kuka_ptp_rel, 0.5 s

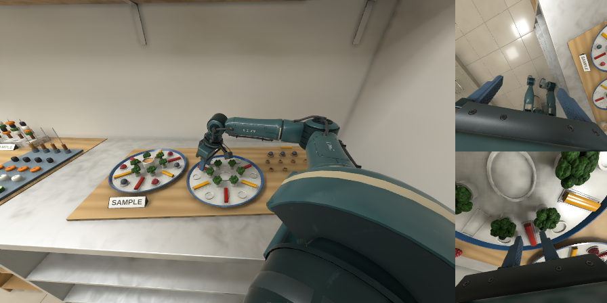R joints 84 75 -86 100 -96 69 13, 500 -395 43, 34 8 -94, -23 97 0, 35. L joints 142 21 -130 55 -42 106 -156, 507 223 369, 0 0 -100, 0 -100 0, 110. Torso joints 337. Base. Head -49 32. Camera 88 -68 428, 56 -64 -52, -75 -66 0

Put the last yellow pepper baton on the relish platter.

R: PTP_REL {A1 3.41, A2 3.70, A3 3.84, A4 -5.61, A5 6.81, A6 10.49, A7 -15.14}
L: PTP_REL {A1 -0.04, A2 -0.07, A3 0.01, A4 -0.09, A5 0.01, A6 0.03, A7 -0.01}
